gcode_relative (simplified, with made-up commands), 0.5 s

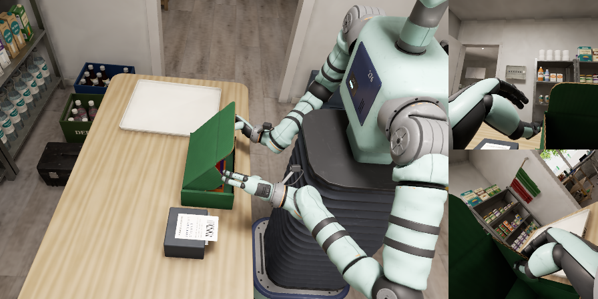R 423 -109 137, 94 33 1, 33 -94 1, 0, tips 12 36 103, 14 45 102, 3 48 105. L 384 151 208, 70 -61 -36, -69 -46 -57, 36, tips 13 -15 104, 18 -64 105, 4 -64 105. Base. Camera 444 709 919, -4 -67 -74, -100 -3 8

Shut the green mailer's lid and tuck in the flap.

T2 G91 G1 X8.0 Y-2.7 Z36.3 A17.0 B0.7 C-10.5 S36.3
